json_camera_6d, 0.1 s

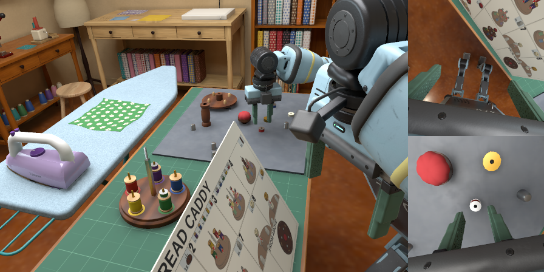R 198 -57 1106, 7 85 52, 99 -13 8, 38. L 179 76 418, 7 85 52, -33 -47 82, 110. Base. Camera 592, -7 -85 -52
{"right": {"position": [0.198, -0.057, 1.106], "rotation": [-0.130, -0.511, 0.850, 0.989, -0.126, 0.076], "gripper": 0.038}, "left": {"position": [0.179, 0.076, 0.418], "rotation": [-0.940, 0.230, -0.253, -0.334, -0.468, 0.818], "gripper": 0.110}, "base": [0.000, 0.000, 0.000]}

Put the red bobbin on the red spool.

{"right": {"position": [0.199, -0.055, 1.107], "rotation": [-0.129, -0.512, 0.849, 0.989, -0.126, 0.074], "gripper": 0.038}, "left": {"position": [0.179, 0.075, 0.418], "rotation": [-0.940, 0.230, -0.253, -0.334, -0.468, 0.818], "gripper": 0.110}, "base": [0.000, 0.000, 0.000]}
